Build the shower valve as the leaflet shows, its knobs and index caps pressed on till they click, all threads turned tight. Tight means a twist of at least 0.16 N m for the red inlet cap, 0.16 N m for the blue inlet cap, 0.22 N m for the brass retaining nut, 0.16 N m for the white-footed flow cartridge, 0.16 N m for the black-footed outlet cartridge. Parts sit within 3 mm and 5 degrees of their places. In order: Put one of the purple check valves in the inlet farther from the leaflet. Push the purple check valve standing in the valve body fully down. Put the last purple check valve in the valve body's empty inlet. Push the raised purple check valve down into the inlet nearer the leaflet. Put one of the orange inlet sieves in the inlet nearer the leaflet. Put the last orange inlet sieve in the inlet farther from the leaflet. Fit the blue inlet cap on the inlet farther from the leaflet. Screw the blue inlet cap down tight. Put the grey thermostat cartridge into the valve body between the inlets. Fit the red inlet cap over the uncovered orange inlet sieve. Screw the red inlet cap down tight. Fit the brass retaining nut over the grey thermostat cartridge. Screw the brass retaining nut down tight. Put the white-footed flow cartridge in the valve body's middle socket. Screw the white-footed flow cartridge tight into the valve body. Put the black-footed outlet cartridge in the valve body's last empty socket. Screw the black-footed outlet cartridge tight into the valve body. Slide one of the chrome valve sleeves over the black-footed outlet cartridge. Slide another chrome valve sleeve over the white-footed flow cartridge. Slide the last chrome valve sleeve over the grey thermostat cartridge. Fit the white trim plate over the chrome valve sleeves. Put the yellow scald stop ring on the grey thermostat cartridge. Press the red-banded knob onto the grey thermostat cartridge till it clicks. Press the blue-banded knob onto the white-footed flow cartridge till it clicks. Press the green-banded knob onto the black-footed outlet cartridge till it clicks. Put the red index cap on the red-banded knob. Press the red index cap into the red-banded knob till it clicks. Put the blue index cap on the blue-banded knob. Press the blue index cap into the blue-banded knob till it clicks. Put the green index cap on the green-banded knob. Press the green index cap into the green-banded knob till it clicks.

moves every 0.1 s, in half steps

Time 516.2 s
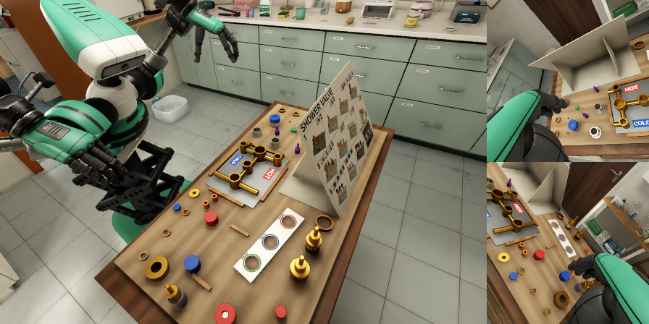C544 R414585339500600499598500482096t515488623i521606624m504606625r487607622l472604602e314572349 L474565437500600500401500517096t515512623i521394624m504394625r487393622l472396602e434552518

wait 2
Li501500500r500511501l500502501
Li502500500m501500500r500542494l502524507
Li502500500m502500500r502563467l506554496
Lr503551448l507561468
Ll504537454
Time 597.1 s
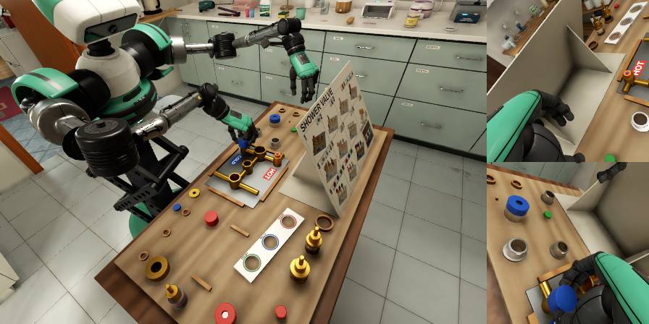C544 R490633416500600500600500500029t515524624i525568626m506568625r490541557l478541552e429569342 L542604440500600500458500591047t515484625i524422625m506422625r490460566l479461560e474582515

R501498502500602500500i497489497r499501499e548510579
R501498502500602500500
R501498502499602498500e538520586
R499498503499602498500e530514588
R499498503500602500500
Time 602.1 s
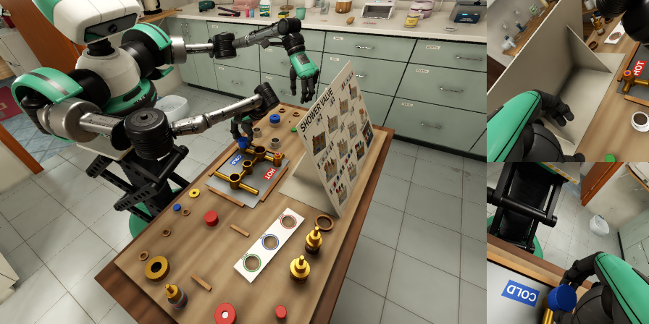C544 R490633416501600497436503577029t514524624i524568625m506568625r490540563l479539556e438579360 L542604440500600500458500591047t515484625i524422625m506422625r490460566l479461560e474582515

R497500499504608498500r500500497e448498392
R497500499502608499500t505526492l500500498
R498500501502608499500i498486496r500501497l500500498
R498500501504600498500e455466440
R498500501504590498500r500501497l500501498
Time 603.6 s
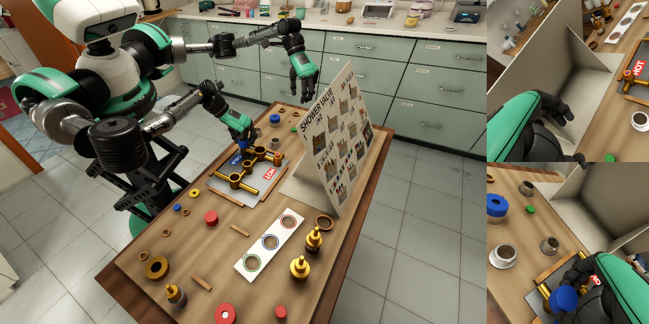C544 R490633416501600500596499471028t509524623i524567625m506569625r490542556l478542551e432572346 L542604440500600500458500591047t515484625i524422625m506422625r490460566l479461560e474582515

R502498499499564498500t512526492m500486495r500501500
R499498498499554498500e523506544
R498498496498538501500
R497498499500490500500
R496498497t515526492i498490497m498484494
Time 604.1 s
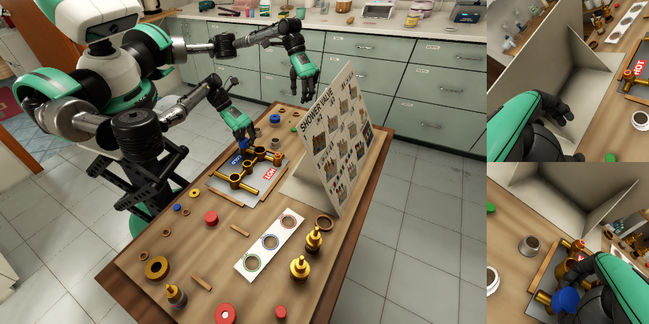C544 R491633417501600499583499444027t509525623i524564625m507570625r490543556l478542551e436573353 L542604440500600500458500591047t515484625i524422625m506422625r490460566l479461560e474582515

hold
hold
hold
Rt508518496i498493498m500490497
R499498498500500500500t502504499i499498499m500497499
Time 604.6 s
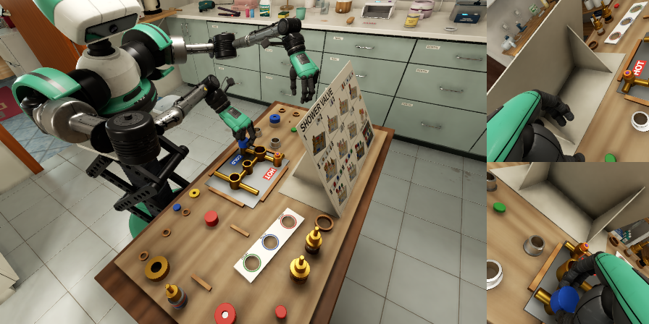C544 R491633417502600500585499448027t512525624i525565625m506570625r490543556l478542551e435573352 L542604440500600500458500591047t515484625i524422625m506422625r490460566l479461560e474582515

Rt500499500i500501500m500501500
R499494498500500500500t500499500i500501500m500501500
R498474496t500499500i500502500m500502500
R495450491500498500500t500498500i500502500m500502500
R487446457500486500500t501495500i499508500m500506500r500499502l500499501
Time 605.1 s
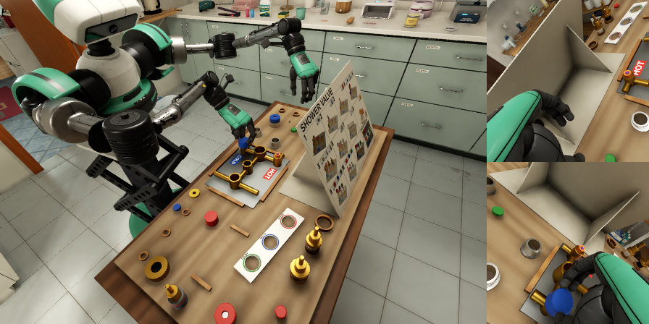C544 R490628416502600500586499448034t511521624i525568625m506572626r490543556l478542551e435571351 L542604440500600500458500591047t515484625i524422625m506422625r490460566l479461560e474582515

R474460419498472501500t502496500m500504500r500498504l501497503
R467474393500464500500t503497501r500499503l501498505e410482384
R465482385501460502500r500499506e389486387
R464488383499460503500l500500502e378496399
R462490384498460501500r500499505l500500502e368500415
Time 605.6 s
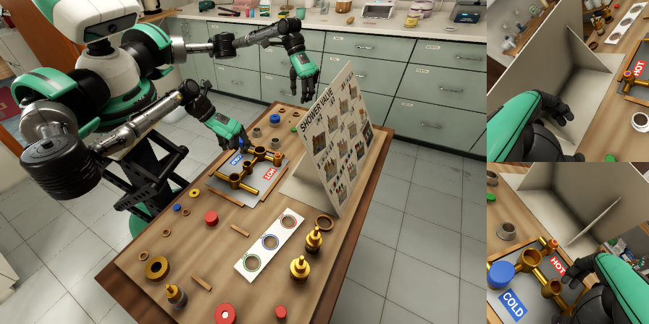C544 R482620389501600500597499478044t514517625i524576626m507576626r490541563l479539556e410567324 L542604440500600500458501591047t515484625i524422625m506422625r490460566l479461560e474582515

R462494384500460500500r500500502e360506431
R466490382500462500500r500500502l500500502e360504449
R466492382499462503500
R464492383499460503500l501500502
R464492383500460500500
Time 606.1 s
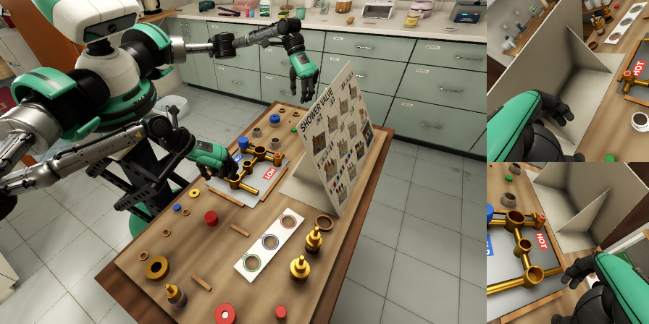C544 R472619359500600500599500514044t514517625i524576626m507576626r490541566l478539558e376569311 L542604440500600500458500591047t515484625i524422625m506422625r490460566l479461560e474582515

R464490383500460500500
R464490383498460501500
R465490385498460501500
R465492385498460501500
R465492385498458501500
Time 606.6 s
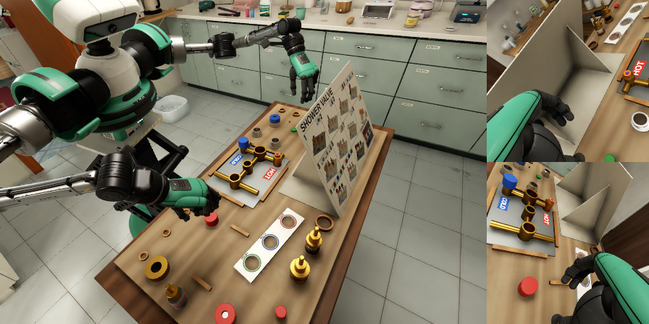C544 R463616331500600500590500544044t514517625i524576626m507576626r490541566l479539559e359571312 L542604440500600500458500591047t515484625i524422625m506422625r490460566l479461560e474582515

R465492385501458502500
R466490387501460502500
R466494391498462501500
R471500400498464501500e541492497
R477506422498472501500
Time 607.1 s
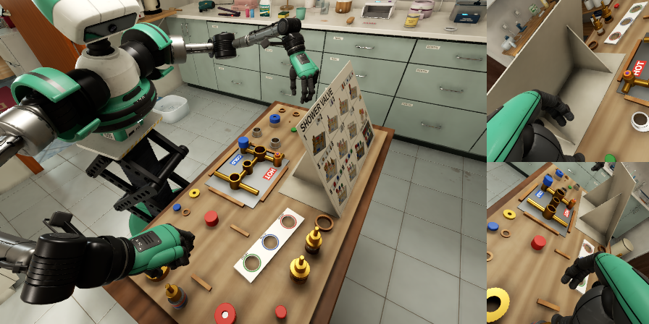C544 R454615300500600500569500573044t514517625i524576626m507576626r490541566l479539559e365570311 L542604440500600500458500591047t515484625i524422625m506422625r490460566l479461560e474582515

R483510446498480501500
R491512473
R498504492498496501500
hold
hold
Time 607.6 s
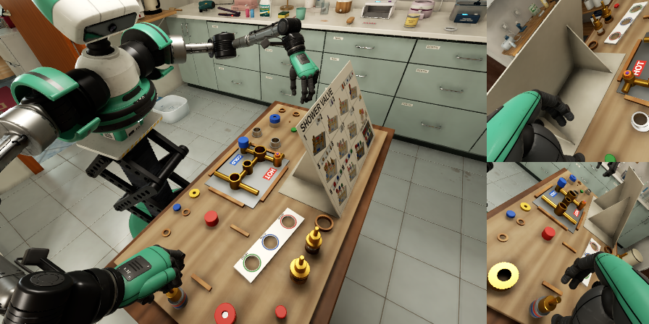C544 R450617291499600500559501581044t514517625i524576626m507576626r490541566l479539559e369570311 L542604440500600500458500591047t515484625i524422625m506422625r490460566l479461560e474582515

hold
hold
R504502500t501504499i500498499m500498499
R507510501t501511498i499495499m500495499r500500498l500500499
R504530500t501504500i500498500m500498500r499500500l500500501
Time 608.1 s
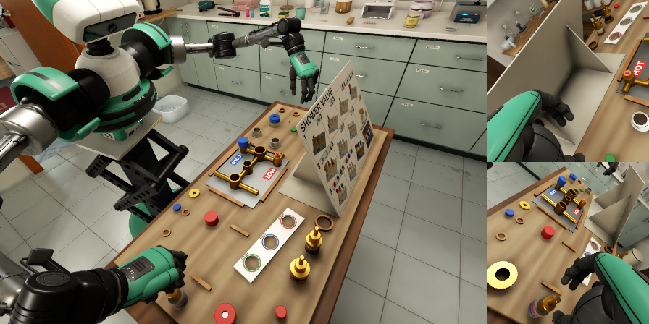C544 R451618291499600499559501581037t515521624i524574625m506574625r490541566l479539559e370570311 L542604440500600500458500591047t515484625i524422625m506422625r490460566l479461560e474582515

R502550499t501509499i499495500m500495499r500500498l500500499
R500560500t500496501i500501501m500501501r500500501l500500501
R500558500m500501500
R500546500
R500532500
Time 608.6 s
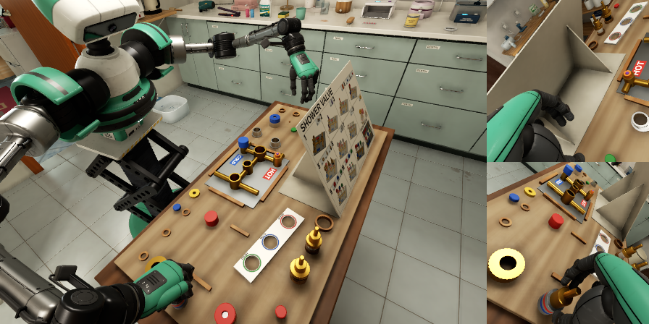C544 R452632290499600499559501581037t515521625i523573626m507573625r490540566l479539560e371574311 L542604440500600500458500591047t515484625i524422625m506422625r490460566l479461560e474582515

R498516501
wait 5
R500498500
hold
hold
hold
Rt500506500i500494500m500496501
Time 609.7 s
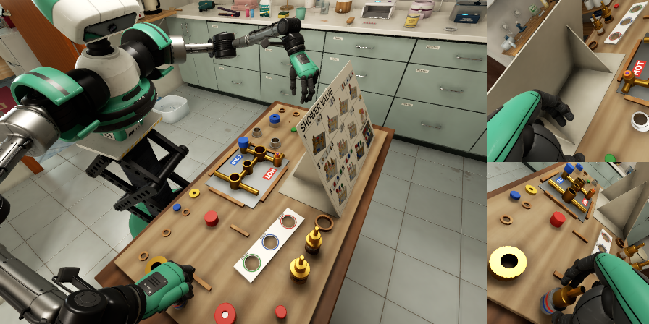C544 R451634291499600499559501581037t515521625i523573626m507573625r490540566l479539560e371574311 L542604440500600500458500591047t515484625i524422625m506422625r490460566l479461560e474582515

hold
Rt500506500i500493500m500495500
Rt500505500i500493500m500494500
Rt500505500i500493500m500494500
Rt500505500i500498500m500494500
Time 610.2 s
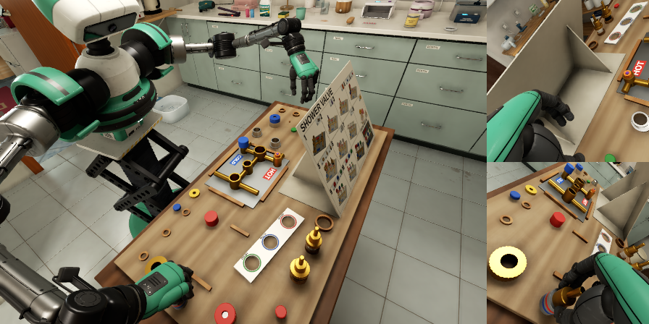C544 R452634291499600499559501581021t515528625i524564626m506565626r490540566l479539560e371574311 L542604440500600500458500591047t515484625i524422625m506422625r490460566l479461560e474582515

Rt500500499i500500499m500494499
Rt500500499m500494499
Rt501511497i499491498m500496498r500500499l500500499
Rt501521494i499488497m499494497r500500497l500500497
Rl501500497
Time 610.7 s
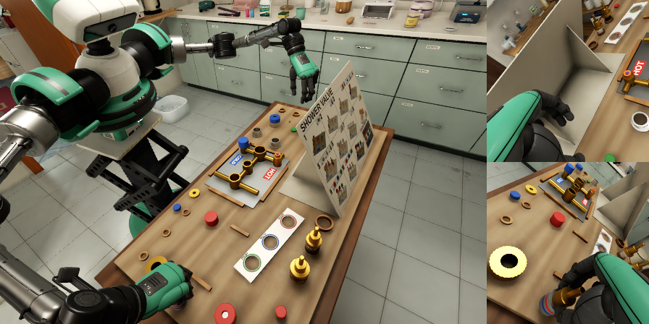C544 R451634291499600499559501581018t514529624i524563626m506561625r490540564l479539558e371574311 L542604440500600500458500591047t515484625i524422625m506422625r490460566l479461560e474582515

R500498500500504500500t502521494i498489497m499493497r500500497
R502488504i497488497m500493497r500500497l501501497
R505468509499504498500t504521494i497488496
R512450528499504498500t504522493i498486495m500492496r500500497l500500498
R522442556500506500500r500500497l500500498
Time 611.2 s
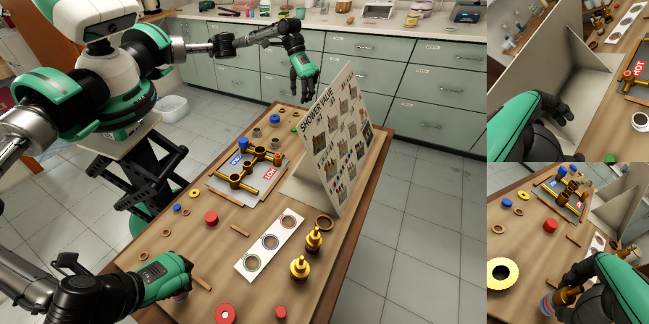C544 R454627295500600499562501578017t514530625i525563626m506561625r490540560l479540554e369573311 L542604440500600500458500591047t515484625i524422625m506422625r490460566l479461560e474582515

R537450584501510502500t504525491i497485495m500491496l500500498
R546464600500512500500t504527490i496484494m500490496r500501497l500501498e497488499
R547478608500514500500e500490500
R548484610500514500500l500501499e509492500
R549488612500514500500r499501499l500501499
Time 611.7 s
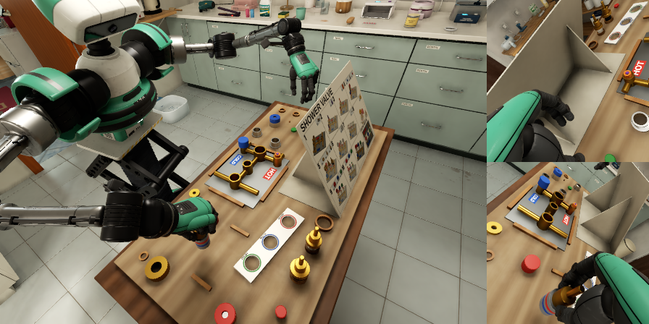C544 R466619322499600499571502571017t514530624i524563626m506561625r490541557l478541552e369570311 L542604440500600500458500591047t515484625i524422625m506422625r490460566l479461560e474582515

R549488612502514499500
R549488612502514499500
R548488610502514499500i497483494r500502499
R548486610499514498500e558486508
R548486610499514498500e563480512
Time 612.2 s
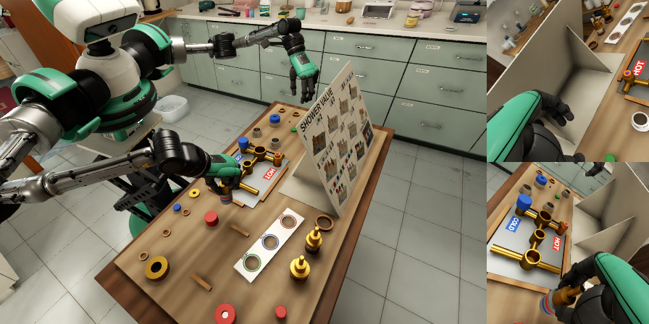C544 R480616351499600499579501561017t514530624i524563626m506561625r490543556l478541551e381569312 L542604440500600500458500591047t515484625i524422625m506422625r490460566l479461560e474582515

R549486612501514497500e573482518
R549488612502514499500e575482522
R547490611500514500500e581482530
R548488610500514500500e583480538
R548488610502514499500e586478548
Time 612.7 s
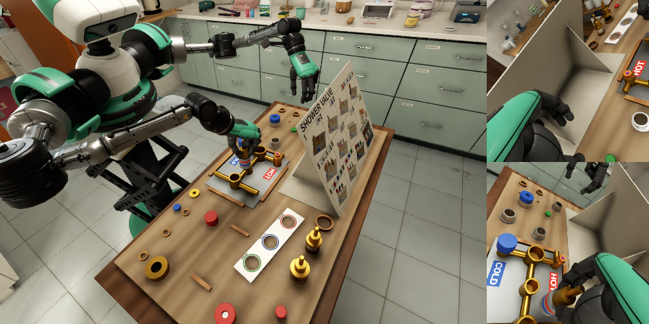C544 R492614378499600499585501552017t514530624i524563626m506561625r490543556l478541551e402563319 L542604440500600500458500591047t515484625i524422625m506422625r490460566l479461560e474582515

R548492610502514499500e586478557
R547500604499514498500
R542514593499512498500
R529528568501510497500t505526490i497482493
R518536538502506499500
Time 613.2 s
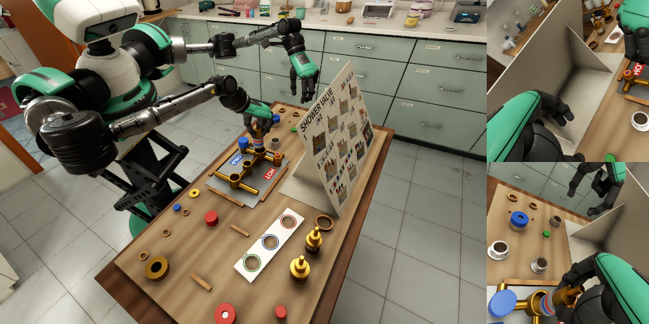C544 R504616404500600499591501542017t514530624i524563626m506561625r490543556l478541551e422561334 L542604440500600500458500591047t515484625i524422625m506422625r490460566l479461560e474582515

R507530514
R502514504
hold
hold
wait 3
R497498499
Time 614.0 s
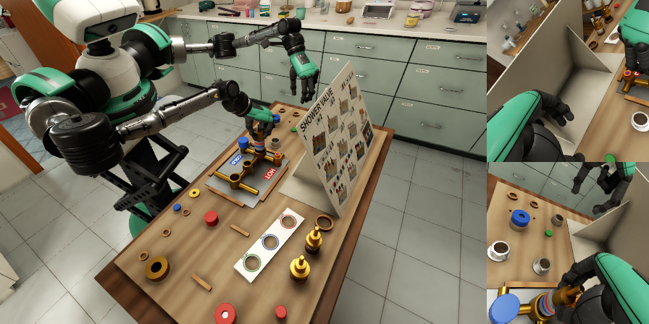C544 R505620406500600500591500542016t515530624i525563626m506561625r490543556l478541551e424563336 L542604440500600500458500591047t515484625i524422625m506422625r490460566l479461560e474582515

hold
hold
hold
R501502497t505526490i496481493m500491496
R501506497502502499500
R499512498
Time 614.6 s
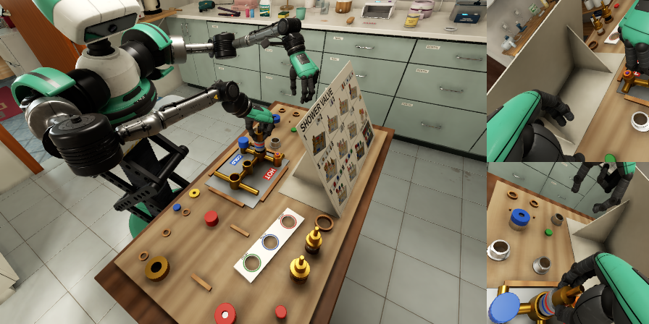C544 R505621405500600500591500541017t515530624i525563626m507561625r490543556l478541551e423563335 L542604440500600500458500591047t515484625i524422625m506422625r490460566l479461560e474582515

R497518499
R500526500
R500534500
R500536500e504510503
R500530500
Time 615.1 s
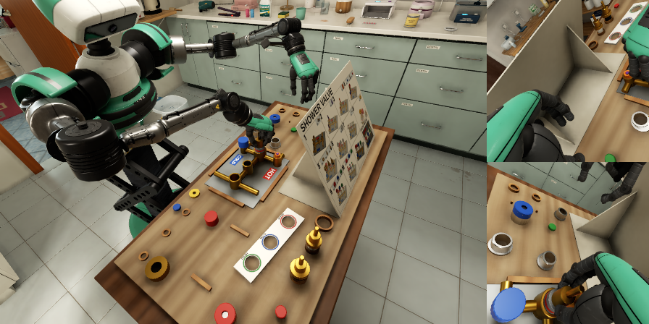C544 R505629405500600500591500541017t515530624i525563626m507561625r490543556l478541551e424567336 L542604440500600500458500591047t515484625i524422625m506422625r490460566l479461560e474582515

R498516501
hold
hold
hold
R500498500m499492497
hold
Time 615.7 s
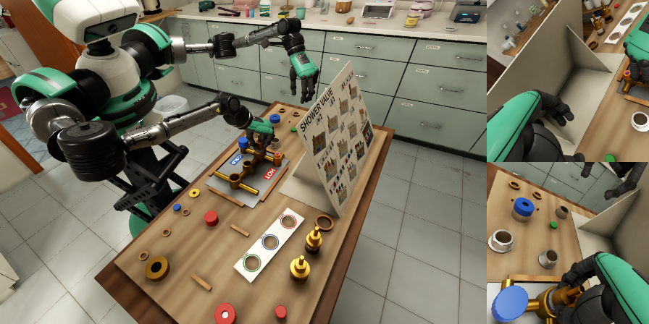C544 R505630405500600500591500541017t515530624i525563626m507561625r490543556l478541551e424567336 L542604440500600500458500591047t515484625i524422625m506422625r490460566l479461560e474582515

hold
hold
R498502501t503516495i497488496m500495498
R498504501500498500500t501503500i500498500m500499500 L498498501500498500500
Rt500499500i500501500m500501500
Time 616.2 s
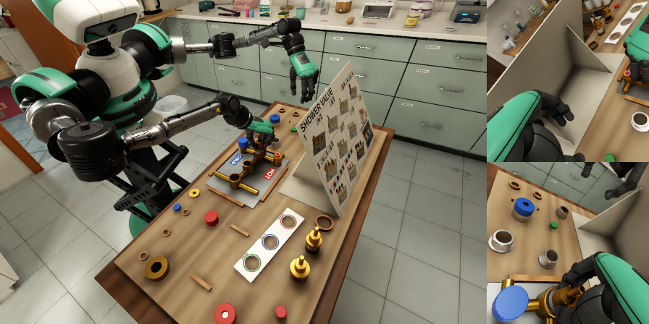C544 R505630405500600500591499541018t515529625i524563626m506561625r490543556l478541551e424567336 L542604440500600500457500591047t515484625i524422625m506422625r490460566l479461560e474582515

R500504500500498500500t500499500i500502500m500502500 L501500502
Rt500499500i500502500m500503500
R500496500t500498500i500502500m500503500 L500500500500498500500
R498472501500498500500t500494499i500507499m500508500r500498502l500499501
R498444501t500489499i499511499m500513500r500499504l500499503 L496500497
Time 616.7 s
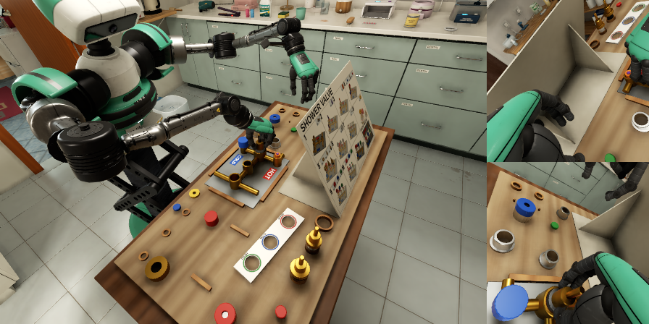C544 R505629405500600500590499543026t515525625i525567626m506566625r490543556l478541551e424567335 L542604440500600500456500590047t515484625i524422625m506422625r490460566l479461560e474582516

R496416497t500485499i499515499m500516500r500498507l501497504 L483502480500502500500
R492400489500496500500t500484500i499516500m500517500l501499505e483460489 L464508458500504500500
R471416457500482500500r500500504e460468467 L447514433
R448446426501470502500r500500502l500500503 L434516417
R433476406501464502500r500500502 L426520406
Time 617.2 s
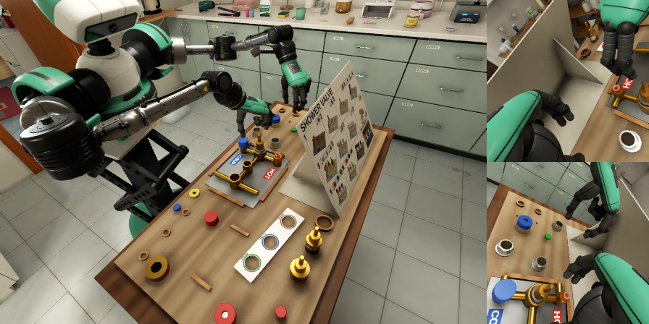C544 R501609400501600500586499550064t515507624i524587626m506586625r490541563l479539557e415560328 L534606430500600500458500591047t515484625i524422625m506422625r490460566l479461560e475584513

R429496399500460500500l500500502 L425520404
R429508399498458501500 L424520406
R429512399499458503500r500499501e417524458 L424518406e512506453
R430512401499460503500e419520466 L424520406
R429512399500460500500e426516475 L426518406
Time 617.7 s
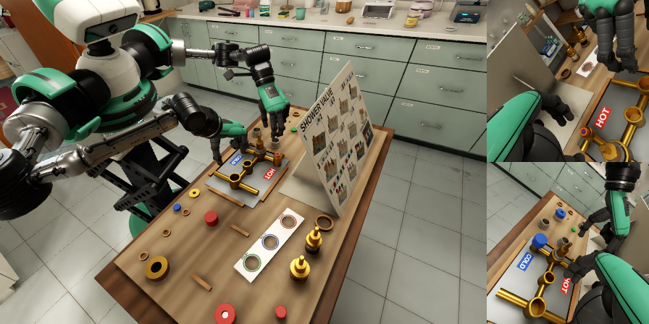C544 R480609371501600500561500580066t515506624i524587626m506587625r490540566l478539559e393567315 L512613402500600500458500591047t515484625i524422625m506422625r490460566l479461560e478587501

R429512399501458502500 L426520406
R429512399499458503500 L424518406
R429516399499460503500 L424522406
R429514399498460501500 L426520406
R429514399499460503500 L426520406
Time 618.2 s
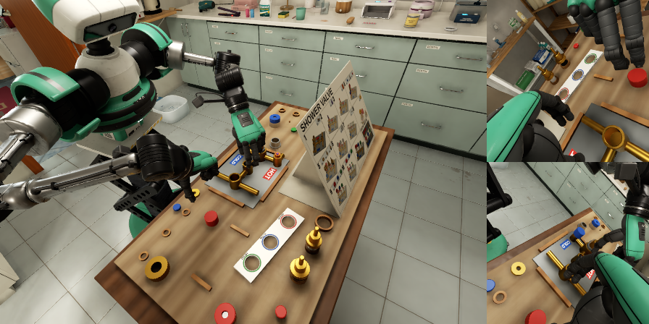C544 R461612345501600500528500596066t515506624i524587626m506587625r490540566l478539559e376571312 L492618376500600500458500591047t515484625i524422625m506422625r490460566l479461560e477589481

R429512399499458503500 L424520406
R428512397499458503500 L424522406e479500412
R430512401498460501500e477496499 L425526408e474498415
R439512412498466501500 L431534416e468502422
R450508429497472504500 L440542428e470490434
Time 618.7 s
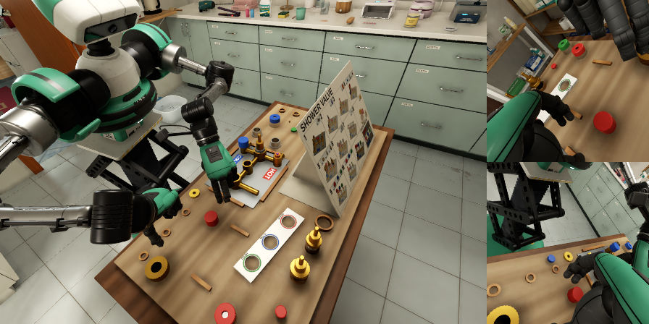C544 R443615319501600500492500600066t515506624i524587626m506587625r490540566l478539559e369571311 L472625352500600501458499591047t515484625i524422625m506422625r490460566l479461560e471590458

R470506459497482504500 L461550451e482484457
L480546474e491486478
R499502498 L494530492e497496495
hold
R498502501
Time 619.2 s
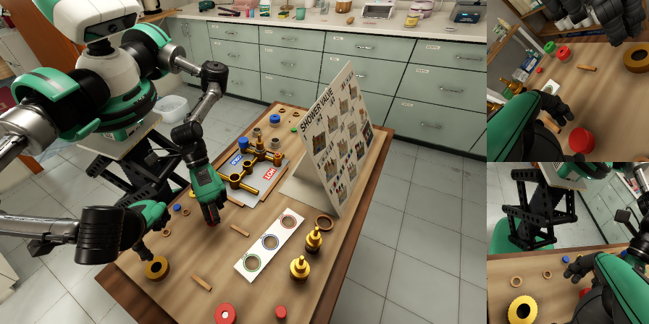C544 R440616314500600499484501599066t515506624i524587626m506587625r490540566l478539559e369571311 L466635345500600500458500591047t515484625i524422625m506422625r490460566l479461560e468587451

hold
hold
hold
L501520502
L500538500
L500538500
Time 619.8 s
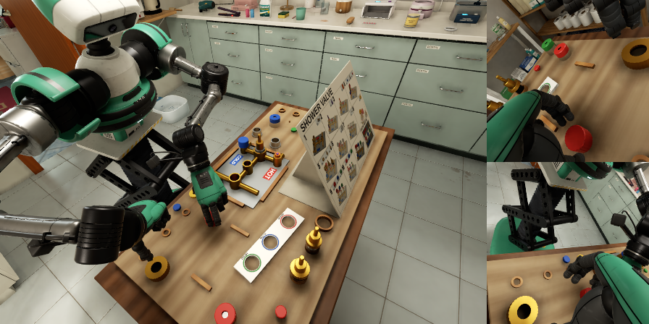C544 R439616314500600499484501599066t515506624i524587626m506587625r490540566l478539559e369571311 L466637345500600500458500591047t515484625i524422625m506422625r490460566l479461560e468589452

L500526500
L500512500
L500504500
hold
hold
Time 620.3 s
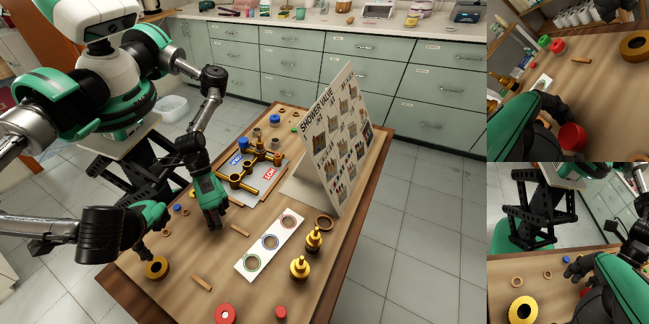C544 R439616314500600499484501599066t515506624i524587626m506587625r490540566l478539559e369571311 L467642345500600500458500591047t515484625i524422625m506422625r490460566l479461560e467591451

Lt500497500i500503500m500503500
Lt500495500i500505500m500505500
Lt500495500i500505500m500505500
Lt500495500i500505500m500505500
Lt500496500i500505500m500505500
Lt500496500i500505500m500505500
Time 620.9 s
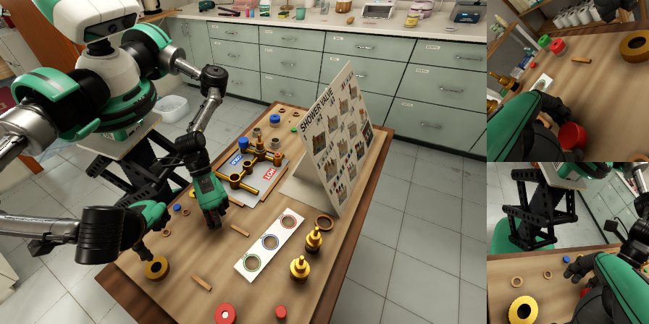C544 R439616314500600499484501599066t515506624i524587626m506587625r490540566l478539559e369571311 L467642345500600500458500591034t515478625i524429625m506429625r490460566l479461560e467591452

Lt500495500i500505500m500505500
Lt500496499i500501499m500501499
Lt501488497i499504499m500504498r500500498l500499498
Lt502480495i499508498m499508497r500500497l500500497
L501496502500498500500t502478494i499511498m499510497
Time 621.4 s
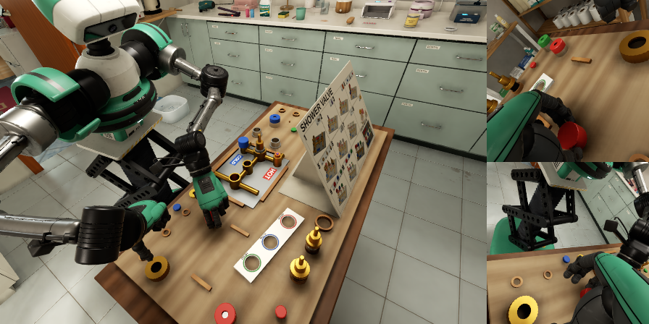C544 R439616314500600499484501599066t515506624i524587626m506587625r490540566l478539559e369571311 L467642345500600500458500591030t515476624i524431625m506431625r490460564l479461558e467591452

L510480511500488500500i499512497m500511496r500500497l501500497
L521464523500474500500m500511496r500500497
L544458545500456500500i498511497l501499498e522478525
L563458564500440500500r500500497l500500498e525478534
L576462576501430502500e523482535
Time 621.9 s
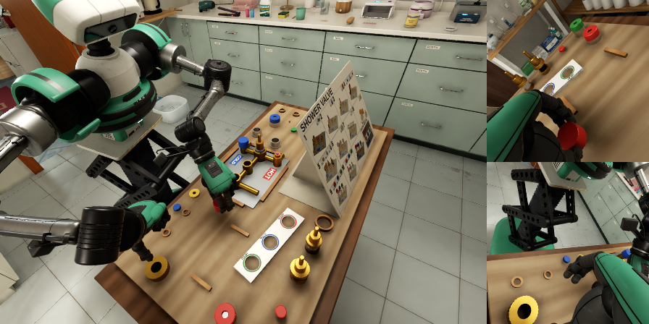C544 R439616314500600499484501599066t515506624i524587626m506587625r490540566l478539559e369571311 L473635351500600500437500578029t515475624i524432625m506431625r491460561l479460555e471588457

L577466579501426502500r500500497l500500498e517484532
L578470581502426499500e514486527
L580466580502426499500e511484521
L581468582503424501500r499499499l500499499e508486516
L581470582503424501500e506486512
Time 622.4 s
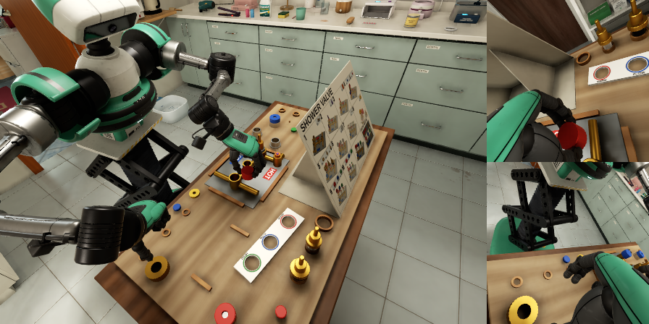C544 R439616314500600499484501599066t515506624i524587626m506587625r490540566l478539559e369571311 L496625375500600499401500515029t515475624i524432625m506431625r490460558l479460552e475584464

L579472583503424501500e506486508
L578476581503426501500t501479494r500499499l500499499e506476508
L573488575502430499500e507462505
L566502565502438499500e504466503
L545520547500458500500r500498499e502492499
